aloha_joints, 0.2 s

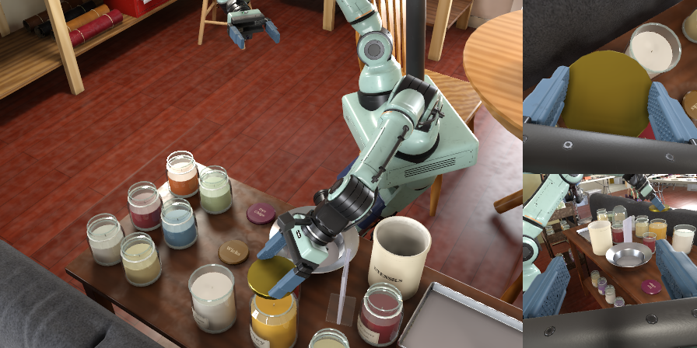R joints 20 15 18 97 57 92 57, 319 -67 350, -21 97 -7, 97 22 7, 94. L joints 54 26 11 56 24 50 119, 424 625 221, 67 4 -74, 5 -100 0, 84. Torso joints 273. Camera 546 1302 1090, -12 -74 -66, -98 18 -3
[0.946, 0.455, 0.185, 0.985, 0.423, 0.880, 2.083, 0.89, 0.344, 0.258, 0.314, 1.693, 0.991, 1.609, 0.993, 1.00, 0.273]

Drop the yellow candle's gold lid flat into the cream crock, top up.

[1.002, 0.377, 0.205, 1.118, 0.476, 0.847, 2.017, 0.79, 0.345, 0.256, 0.314, 1.694, 0.992, 1.611, 0.991, 1.00, 0.273]
